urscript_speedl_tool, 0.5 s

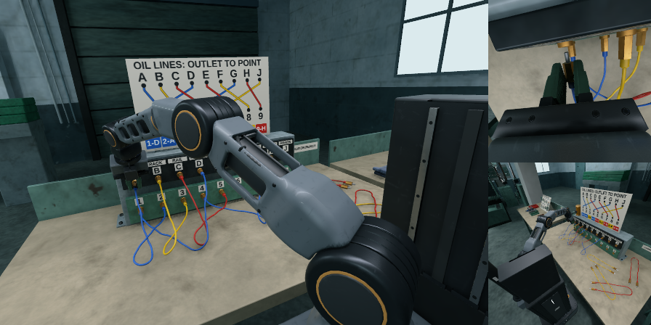R -356 277 715, -17 90 39, 92 0 40, 15. Base. Camera 452, -2 30 95, 100 5 0

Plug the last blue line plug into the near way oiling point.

speedl(in_tool([0.020, 0.000, 0.010, 0.00, 0.01, 0.02]), a=5)
rq_move(255)
set_base([0.000, 0.000, 0.000])
